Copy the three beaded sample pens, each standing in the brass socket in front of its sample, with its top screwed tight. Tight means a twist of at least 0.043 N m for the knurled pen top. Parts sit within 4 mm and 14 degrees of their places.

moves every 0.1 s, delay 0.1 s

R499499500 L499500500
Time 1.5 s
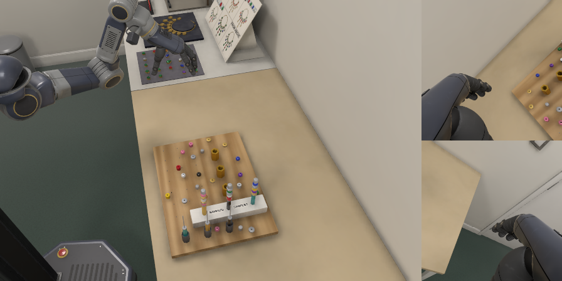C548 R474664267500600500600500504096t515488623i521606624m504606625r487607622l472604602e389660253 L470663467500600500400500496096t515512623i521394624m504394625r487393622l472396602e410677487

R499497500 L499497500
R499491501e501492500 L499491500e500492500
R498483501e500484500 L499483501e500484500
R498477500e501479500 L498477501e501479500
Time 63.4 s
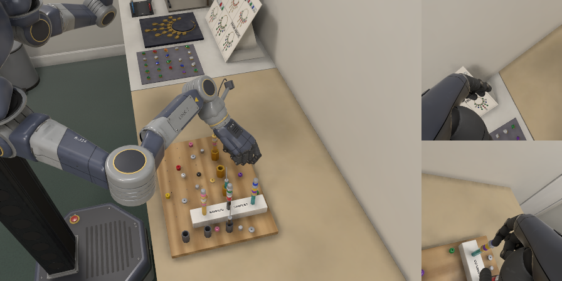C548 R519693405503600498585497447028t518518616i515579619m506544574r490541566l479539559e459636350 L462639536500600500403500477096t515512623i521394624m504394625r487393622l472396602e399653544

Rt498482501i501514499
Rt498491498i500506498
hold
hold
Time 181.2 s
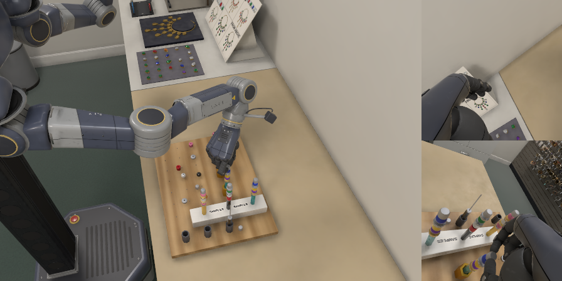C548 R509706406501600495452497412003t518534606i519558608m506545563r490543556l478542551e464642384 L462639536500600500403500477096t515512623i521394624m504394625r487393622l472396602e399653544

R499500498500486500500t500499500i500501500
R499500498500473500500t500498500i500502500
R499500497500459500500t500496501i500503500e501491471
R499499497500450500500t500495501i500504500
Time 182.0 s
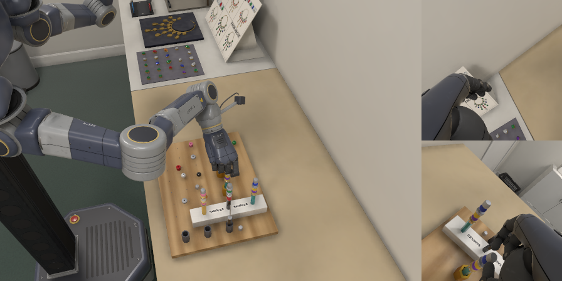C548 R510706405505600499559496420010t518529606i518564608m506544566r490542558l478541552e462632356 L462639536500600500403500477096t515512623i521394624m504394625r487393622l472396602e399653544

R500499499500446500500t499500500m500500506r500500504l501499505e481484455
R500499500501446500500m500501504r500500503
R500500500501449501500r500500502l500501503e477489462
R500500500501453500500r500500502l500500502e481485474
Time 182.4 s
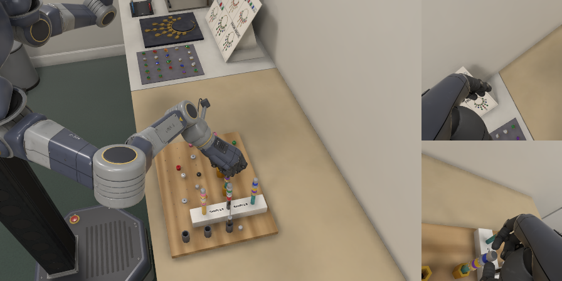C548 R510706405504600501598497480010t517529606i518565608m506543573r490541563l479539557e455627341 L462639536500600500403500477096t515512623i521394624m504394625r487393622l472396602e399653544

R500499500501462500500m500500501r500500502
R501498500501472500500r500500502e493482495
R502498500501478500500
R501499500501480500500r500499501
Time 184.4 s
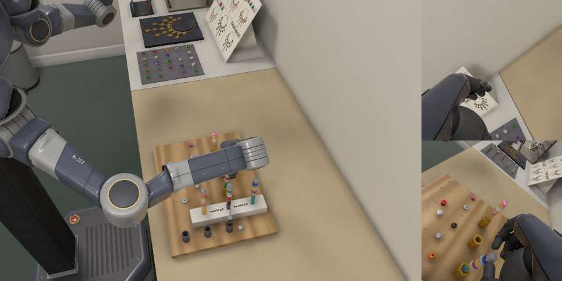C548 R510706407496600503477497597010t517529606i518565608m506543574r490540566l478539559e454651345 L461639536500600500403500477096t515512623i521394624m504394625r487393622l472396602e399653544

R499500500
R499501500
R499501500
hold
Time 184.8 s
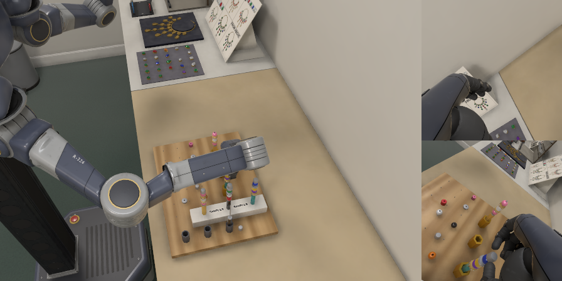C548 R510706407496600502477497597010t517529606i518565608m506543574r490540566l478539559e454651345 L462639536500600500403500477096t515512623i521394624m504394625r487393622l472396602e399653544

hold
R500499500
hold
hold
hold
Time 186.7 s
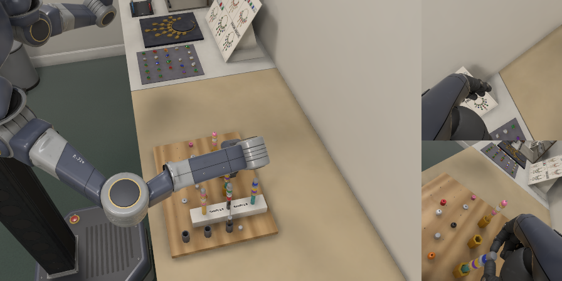C548 R511706407496600502477497597004t517532606i518559608m507543574r490540566l478539559e455651345 L462639536500600500403500477096t515512623i521394624m504394625r487393622l472396602e399653544

R499499499500502500500t501506497
R499499499500514500500t500506498i500495498m500500497r500500497
R499500499500528499500t500506498i501494498m500500497r500500497l501500498
R498500498500537499500m500500497l501500498e478504469
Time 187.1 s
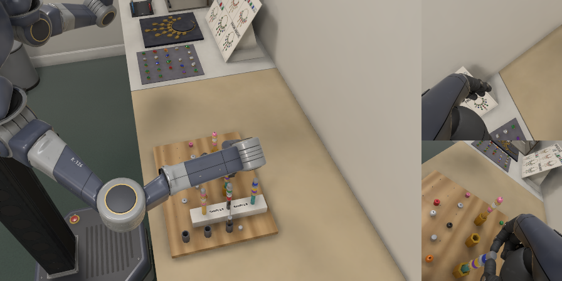C548 R511706407497600502492497600002t518533606i518558607m507543571r490540563l479539557e453652342 L462639536500600500403500477096t515512623i521394624m504394625r487393622l472396602e399653544

R498500498500542500500m500500497r500500497l500500498
R499500498500542500500m500500497r500500497l500500498
R499500499501537500500e488488482
R498500500501534500500m500500497r500501498l500501498e494488489
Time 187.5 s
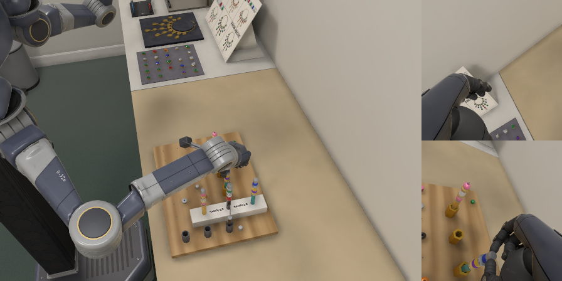C548 R511706406499600504556497582002t517534606i519558608m507544566r490540559l479539554e443650327 L461639536500600500403500477096t515512623i521394624m504394625r487393622l472396602e399653544

R498501499500533500500
R498501499500533500500
R498501499500533500500m500501498r499501499l500501499
R498501499500534500500
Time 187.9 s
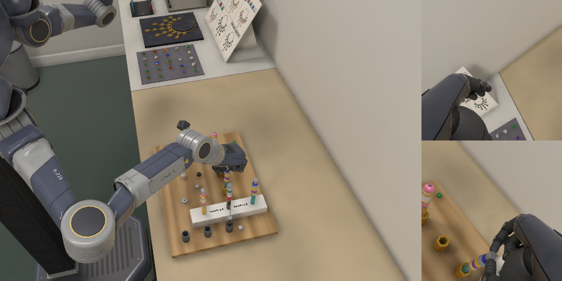C548 R510706406501600504586497550002t517534606i519558608m507544564r490541558l479540552e442647326 L462639536500600500403500477096t515512623i521394624m504394625r487393622l472396602e399653544

R498501499500539500500
R499501499499545500500t502506497r500501499l500501499
R499501500499550500500e525514538
R498501500499554500500
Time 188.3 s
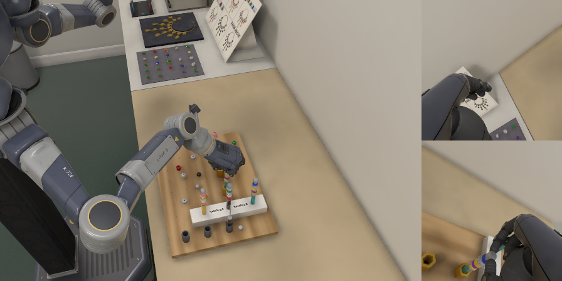C548 R510706406504600503599497490003t517534606i519558608m507545563r490542557l478542551e446652333 L462639536500600500403500477096t515512623i521394624m504394625r487393622l472396602e399653544

R497500499499552500500r500502499e525510549
R497501500499543501500
R497501500499530501500
R497501499499515501500
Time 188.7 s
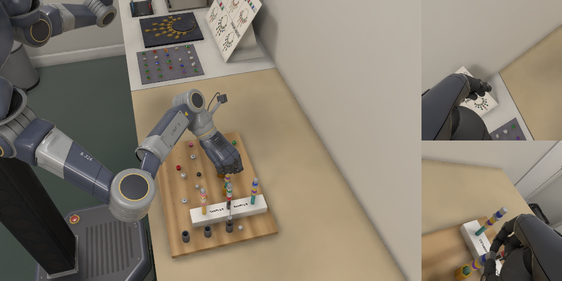C548 R510706406505600500570496429003t518534606i519558608m507545563r490543556l478542551e456657351 L462639536500600500403500477096t515512623i521394624m504394625r487393622l472396602e399653544

Rt501503498i501496498
Ri500496498m500500502r500499502l501499501
hold
R499500499500507500500m500500504r500498503l501499503
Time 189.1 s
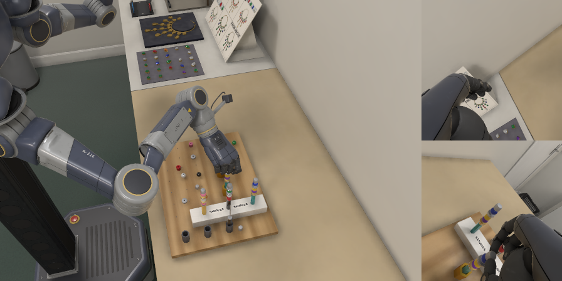C548 R510706406505600499564496424003t518534606i519558608m507544564r490543557l478541551e457658356 L461639536500600500403500477096t515512623i521394624m504394625r487393622l472396602e399653544

R499500499500520500500r500499503l500499503e506500520
R499501500500530500500m500499503r500499503l500499503
R499500500500534500500m500499502e507500532
R499500500500527500500t501503499i501495498e507493525
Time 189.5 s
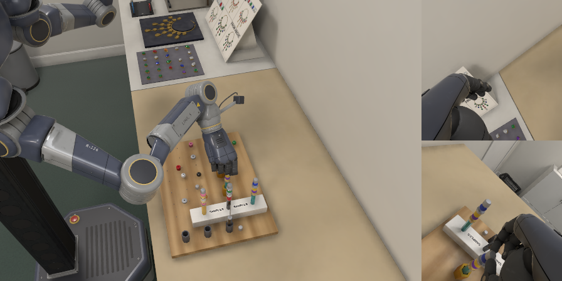C548 R509706406505600498535496407002t517534605i518558608m507544567r490541560l478540555e459658363 L462639536500600500403500477096t515512623i521394624m504394625r487393622l472396602e399653544

R499500499500513500500t501504499
R499500498500504500500t501505498i501493497
R499500499t502506498m500501499r500500499l500501499
hold
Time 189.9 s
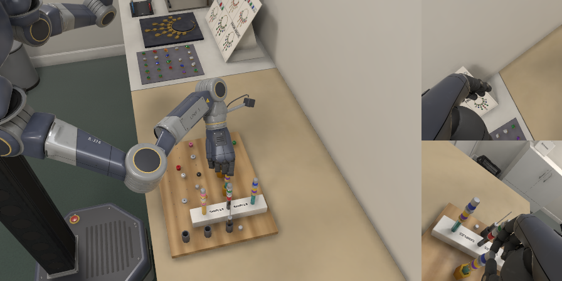C548 R509706406504600497517496401001t517534606i518558608m507543568r490541561l478540555e460656369 L462639536500600500403500477096t515512623i521394624m504394625r487393622l472396602e399653544

R499501499500502500500t502507497i501493496m500501498r500501498e502496502
R499501499501509500500l501500499e506488507
R499501500501515500500e507483512
R500501499500517500500e506484515
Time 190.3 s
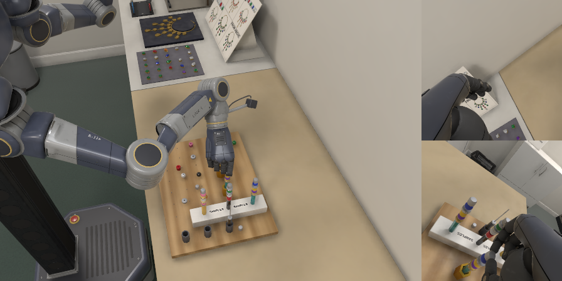C548 R509706406504600497508496400002t517534606i518558608m507544566r490542559l478541554e461654370 L461639536500600500403500477096t515512623i521394624m504394625r487393622l472396602e399653544

R500500499500514500500e504488512
Ri502492496
Rt503508496i501491496
hold
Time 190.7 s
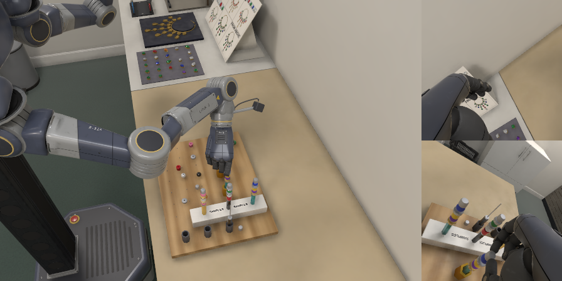C548 R509706406503600496492496400002t516534606i519558608m507544566r490542559l479541553e463649374 L462639536500600500403500477096t515512623i521394624m504394625r487393622l472396602e399653544

Rt504510496i502490495m500500499r500500499l500500499
R499501499500504500500
R499501499500511500500t503511495i502489494m500500498r499501498l500501499e502494511
R499500499501516500500e504488514
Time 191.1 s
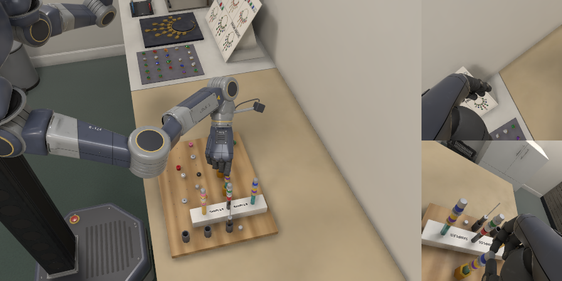C548 R509706406503600496487496401002t517534606i519558608m507544565r490542558l479541553e463649375 L461639536500600500403500477096t515512623i521394624m504394625r487393622l472396602e399653544

R500500499501517500500t504512494i502488494m500500498l500501499e503489515
R500500499500513500500
R499500499500507500500
hold
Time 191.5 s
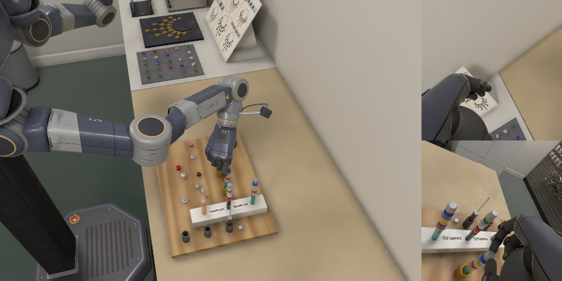C548 R509706406502600495466496406002t517534606i520557608m507544563r489543557l478542552e464645380 L462639536500600500403500477096t515512623i521394624m504394625r487393622l472396602e399653544

hold
Rt503510495i500490494r500500499l500500499
R499501499500497500500t501504498i500496498l500500499e501497501
R499501498500487500500t500499500i500501500r500500501l500500501e501495492
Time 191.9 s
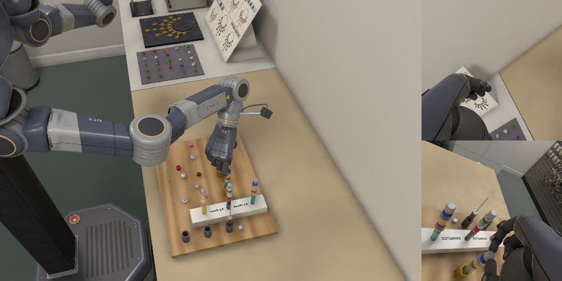C548 R509706406502600495466496406002t517534606i520557608m507544563r490543556l478542551e464645380 L462639536500600500403500477096t515512623i521394624m504394625r487393622l472396602e399653544

R500501498501475501500t500498500i500502500r500500501l500500501
R500501498501463501500t500496500i500503500
R500500497500455500500t500495502i500504500e498490466
R499499497500451500500t500495501i499506500m500499504r500500502l500500501
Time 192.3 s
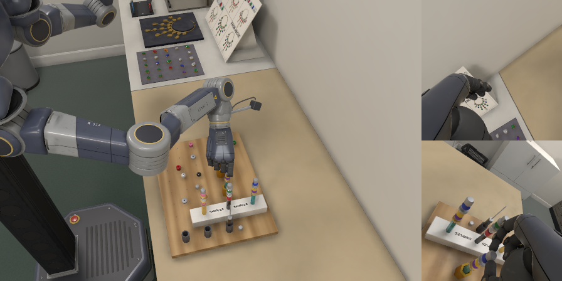C548 R509706406504600497511497401006t517531606i520560608m507544563r490543557l478542552e464643372 L462639536500600500403500477096t515512623i521394624m504394625r487393622l472396602e399653544

R499500498500452500500t501498500i498505500m500499507r500500504l501498503e493487461
R499500499500460500500m500499509r500498506l501499503
R499499499500469500500r500499504l502497504
R499499499500483500500i499500500m499500504l501498503e495493485
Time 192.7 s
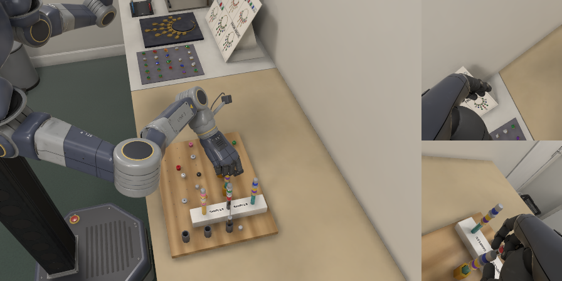C548 R510706405505600499574496433011t517528607i518566608m507543572r490541563l478540555e461637352 L462639536500600500403500477096t515512623i521394624m504394625r487393622l472396602e399653544

R499500500500495500500r500500502l500499504
Rr500500502l500500502
Rm500500501
Rr500499501l501500501
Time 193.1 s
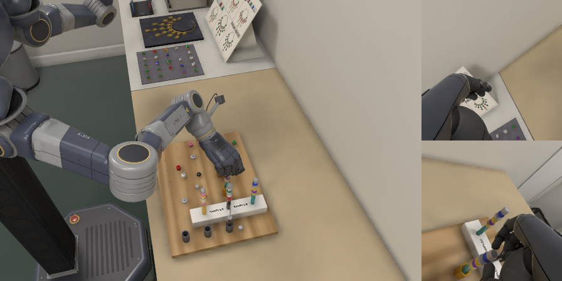C548 R510706406505600499577496436011t517528606i518566608m506543573r490541565l478539559e460635352 L462639536500600500403500477096t515512623i521394624m504394625r487393622l472396602e399653544

R500499499r500499501
R501499500l500500501
hold
hold
hold
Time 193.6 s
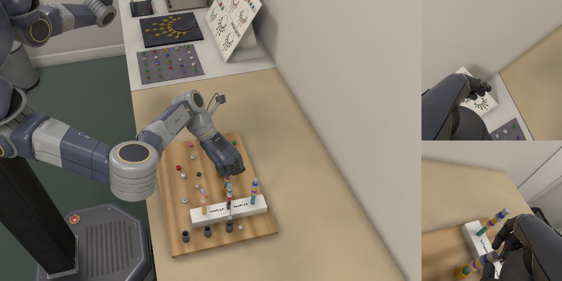C548 R510706406505600500577496436011t517528606i518566608m506543574r490540566l478539560e460635352 L462639536500600500403500477096t515512623i521394624m504394625r487393622l472396602e399653544

Rt500505500i500495500
hold
Ri501495500
Rt500502500i501494500
Ri501494500
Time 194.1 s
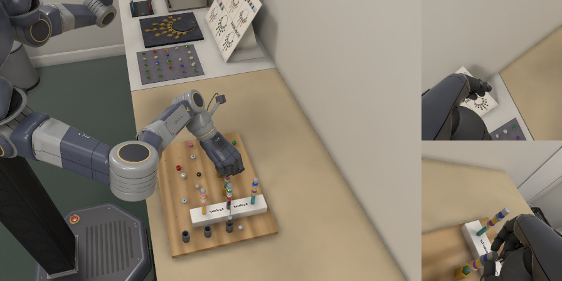C548 R510706406505600500577496436004t517533606i518561608m506543574r490540566l478539560e460635352 L462639536500600500403500477096t515512623i521394624m504394625r487393622l472396602e399653544

Ri500499500
R499499499500508500500t500502498i500497497m500501499l501500499
R498500499500522500500t501507495i501493494m500500497r500500497l501500497
R497500500500531500500t501511494i502489493e508509528
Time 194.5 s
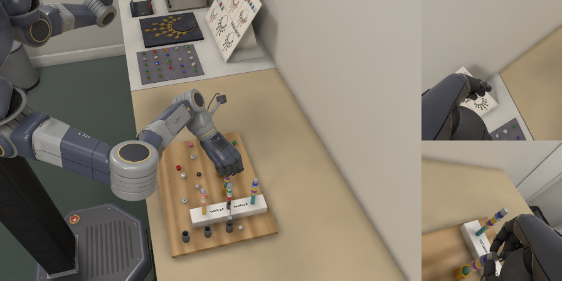C548 R510706406505600499573496432003t517533607i518559608m506543574r490540566l478539560e461636353 L462639536500600500403500477096t515512623i521394624m504394625r487393622l472396602e399653544

R498499500500533500500m500500497r500500497
R498499499500526500500t502511495i502488495m500500497r500500497l501501497
R498499499500512500500i502488494m500500497
Rm500500497r500500497
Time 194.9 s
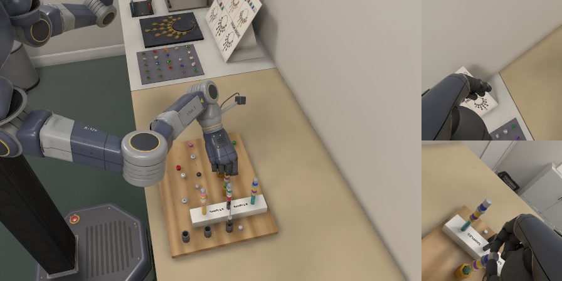C548 R510706406504600497535496406002t515534606i518558608m506543570r490540562l479539556e463640364 L462639536500600500403500477096t515512623i521394624m504394625r487393622l472396602e399653544

Rm500500497r500501497l500500498
hold
R498500499500504500500t504512493m500500497r500501497l500500498
R498500499500511500500
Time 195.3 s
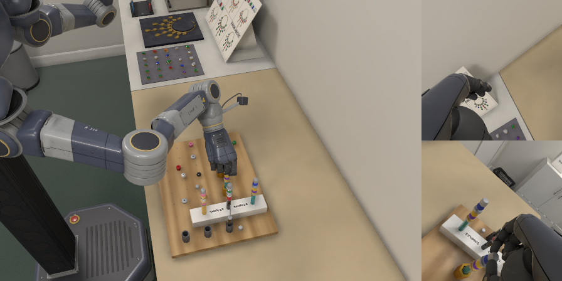C548 R510706406504600497535496406002t515534606i518558608m506543566r490541559l479540553e463640365 L462639536500600500403500477096t515512623i521394624m504394625r487393622l472396602e399653544

R498500499500516500500
R497500499501517500500m500501498r500501499l500501499e502503514
R497500499501513500500
R497500499500507500500
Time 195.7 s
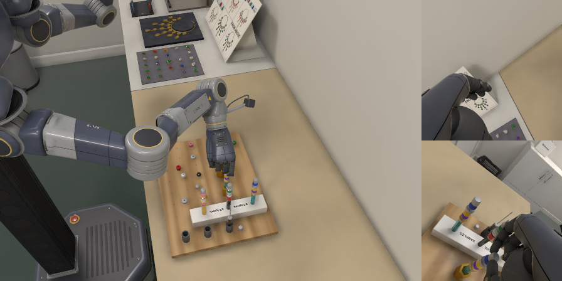C548 R509706406503600497515496401002t514534606i518558608m506544564r490541557l479540552e464642369 L462639536500600500403500477096t515512623i521394624m504394625r487393622l472396602e399653544

Rt506512494m500501499r499501499l500501499
hold
hold
Rt504506497i501494497
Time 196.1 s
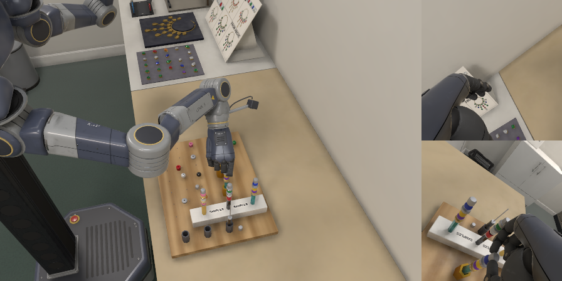C548 R509706406503600496509496400003t514534606i519558608m506545562r490542556l478541551e464642370 L462639536500600500403500477096t515512623i521394624m504394625r487393622l472396602e399653544

R498500499500497500500t499500500i500499500m500499500r501500500l500499501
R498500499500487500500t499498500i500502500
R498500498501475500500t499497501i499503500
R500500498501463500500t500496500i500504500e495490469
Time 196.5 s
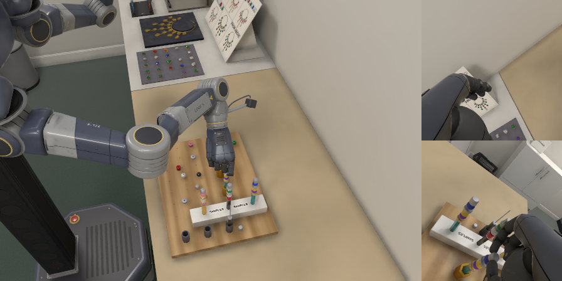C548 R509706406503600496517496402003t514533607i519558608m506545562r490543556l478541551e464642369 L462639536500600500403500477096t515512623i521394624m504394625r487393622l472396602e399653544

R501499498500455500500t501495500i499506500m500500503r500499502l501500502e492484462
R500499498500451500500t502498500m500499506r500497503l501499504
R500499499500452500500t503499500m500501507r500498506l501499503e485484458
R500499499501459500500m500500506l501499505
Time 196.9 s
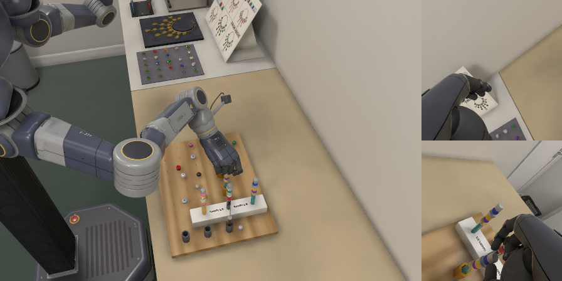C548 R509706405504600499574496433011t514528607i518565608m506544565r491541558l478540553e461636352 L462639536500600500403500477096t515512623i521394624m504394625r487393622l472396602e399653544

R500499499501469500500m500500506
R500499500500483500500r500500502l500500504
Rr500500502l500500502
Rm500500501
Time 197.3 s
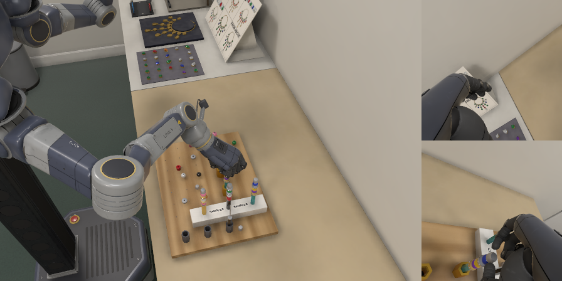C548 R510706405504600501596497474011t517528607i518566608m506544573r491540563l479539558e455633341 L462639536500600500403500477096t515512623i521394624m504394625r487393622l472396602e399653544

Rm500500501r499500502
Rt501504500i500495500r499500502
Rt501505500
Ri501495500r500500501
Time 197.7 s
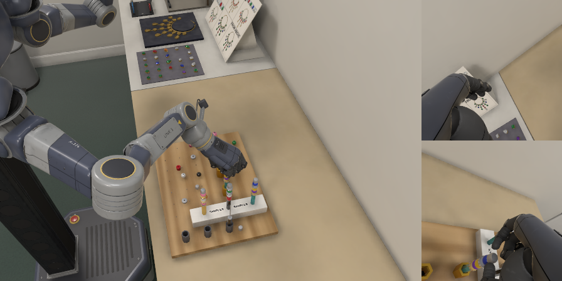C548 R510706405504600501597497474008t517530607i518564608m506544574r490540565l479539559e455633341 L462639536500600500403500477096t515512623i521394624m504394625r487393622l472396602e399653544

Ri501494500
Ri501495500
Rt500499500i500499500
Rt500502497i500497497m500500499r500500499l500500499
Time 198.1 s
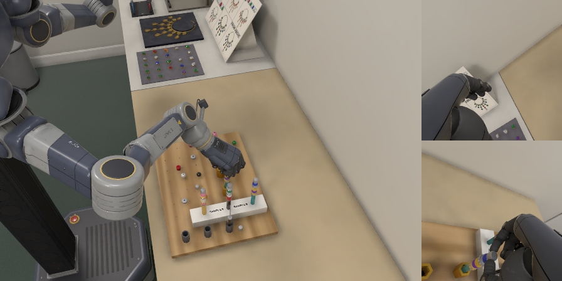C548 R510706405504600501596497474003t518533607i519558609m506544574r490540566l479539559e455633341 L462639536500600500403500477096t515512623i521394624m504394625r487393622l472396602e399653544

Rt501508495i501493495m500500497r500500497l500500497
R499500499501502500500t501511494i502489493l501500497
R499499499501514499500m500500497r500500497e507503513
R499499500500527499500t501511495i503488494m500500497r500500497l501501498
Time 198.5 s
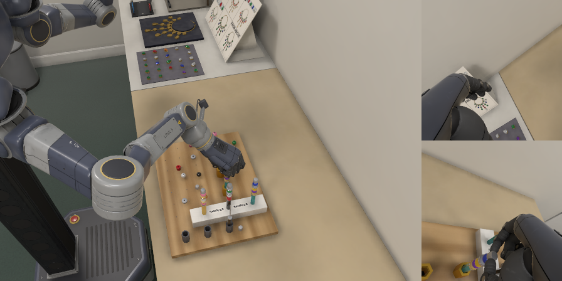C548 R510706405504600502596497473002t518534605i518558607m506544572r490540563l479539557e455633341 L462639536500600500403500477096t515512623i521394624m504394625r487393622l472396602e399653544

R499499501500533500500m500500497l501501498e515509532
R499499500500532500500m500500497r500500497l500500498
R499499500499520500500m500500497r500500497l500500498
hold
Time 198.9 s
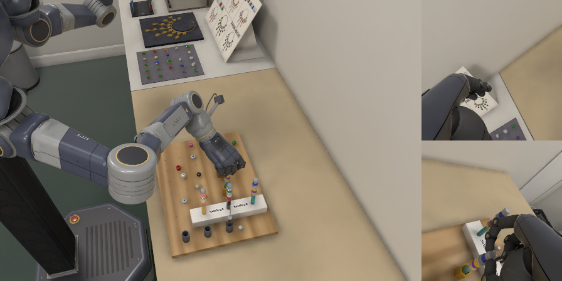C548 R510706406505600500575496434001t517534606i527556608m506544568r490540561l479540555e460636352 L462639536500600500403500477096t515512623i521394624m504394625r487393622l472396602e399653544

Rt503510495i493491494m500500497r500501498l500501498
Rt504506497i493494496m500500497r500501498l500501498
Rt504504498i494494496
Rt505505497m500501498r500501499l500501499
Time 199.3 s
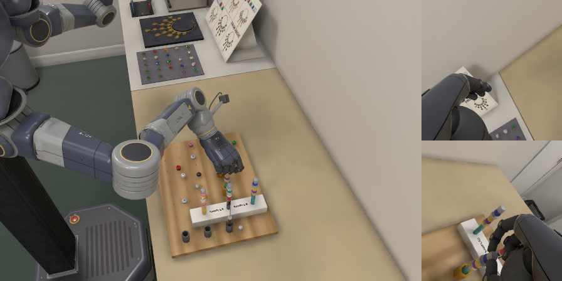C548 R510706406505600499571496429001t516534606i519558609m506544565r490540558l478541552e461637354 L462639536500600500403500477096t515512623i521394624m504394625r487393622l472396602e399653544

Rt504506497l500501499
R499501499501501500500t503507496i502492496r499502499
R499500499501507500500t503509495i502491495
R499500499500514500500t503510495i502490495e505501515
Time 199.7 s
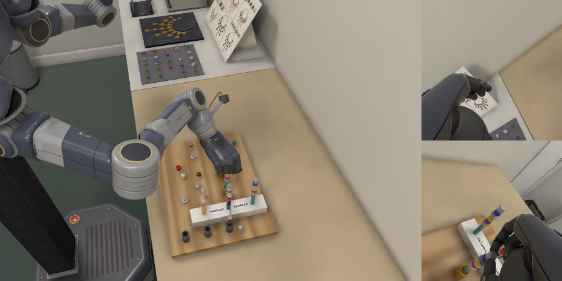C548 R510706406505600499570496429002t518534606i518558608m506545563r490542557l478542551e461637354 L462639536500600500403500477096t515512623i521394624m504394625r487393622l472396602e399653544

R499500500500517500500t503511495i502489494
R499500500500516500500t503512494
R499500500500510500500i501488493
hold
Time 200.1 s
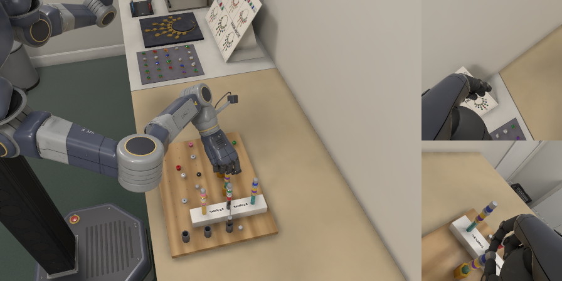C548 R509706405504600499552496415002t518534606i521557608m506545563r490542556l478542551e463638359 L462639536500600500403500477096t515512623i521394624m504394625r487393622l472396602e399653544

R499500499
hold
Rt504509496i501491495
Rt501503499i500497499
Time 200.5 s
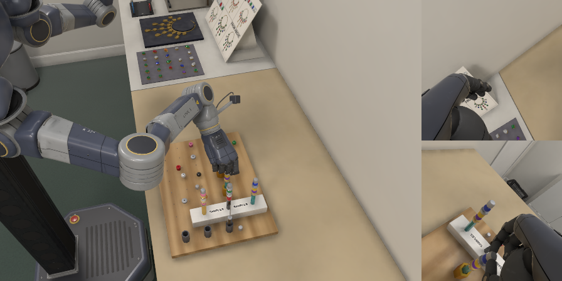C548 R509706406504600498550497414002t516534606i519558608m506545563r490542556l478542551e463639360 L462639536500600500403500477096t515512623i521394624m504394625r487393622l472396602e399653544

Rt500499500i500501500
Rt500498500i500502500
Rt500496500i500504500
Rt500495500i500504500
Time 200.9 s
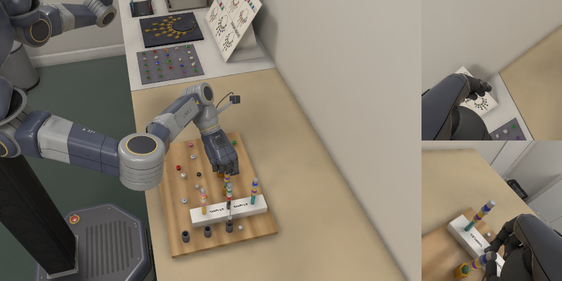C548 R509706405504600498550497414004t516533606i518559608m506545563r490542556l478542551e463639360 L462639536500600500403500477096t515512623i521394624m504394625r487393622l472396602e399653544

Rt501494501i499507500m500499505r500500503l500498504
Rt501498500i499505499m500498507r500499504l500499503
Ri499503499m500499509r500498507l501498506
Rt501501500m500500506r500499504l501500503
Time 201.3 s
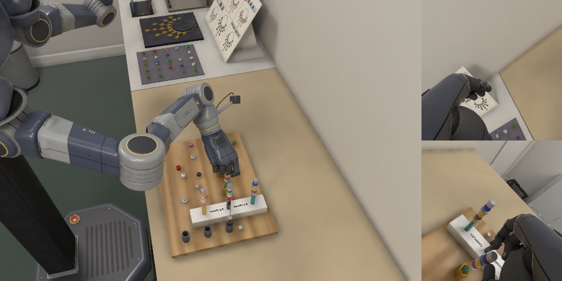C548 R509706405504600498550497413012t516527607i517566608m506543568r490542559l478540554e463639360 L462639536500600500403500477096t515512623i521394624m504394625r487393622l472396602e399653544

Rm500501504r500501504l500500503
R499494499r500500502l500500502
R499488498500498500500r500500502
R501483494500491499500m500500501
